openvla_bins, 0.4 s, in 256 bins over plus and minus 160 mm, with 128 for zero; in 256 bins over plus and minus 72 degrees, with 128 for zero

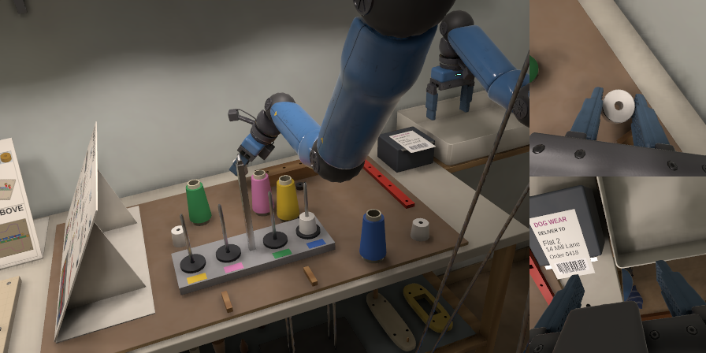R 495 -178 1263, 10 86 50, 95 -24 21, 94. L -68 -30 1266, -48 60 64, 41 -50 77, 37. Base. Camera 694, -10 -86 -51

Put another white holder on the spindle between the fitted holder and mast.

128 128 128 128 128 128 255 140 112 57 129 131 130 74 128 128 128
